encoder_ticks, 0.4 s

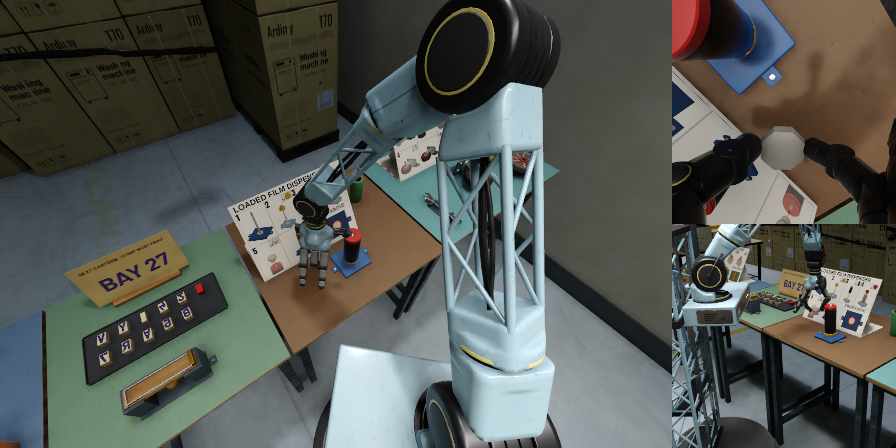R joints -14 37 31 121 -38 31 -107, 486 350 924, 1 0 -100, -100 0 -1, 36, tips 0 -32 176, 30 104 173, 0 27 178, -30 104 172. Torso joints 564. Camera 14 216 1709, 61 10 -79, 16 -99 0
1885,2474,2395,3425,1616,2396,834,36,0,-32,176,30,104,173,0,27,178,-30,104,172,564

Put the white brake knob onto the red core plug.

2025,2381,2487,3412,1723,2502,680,22,0,-21,173,30,108,170,0,11,173,-30,101,174,564
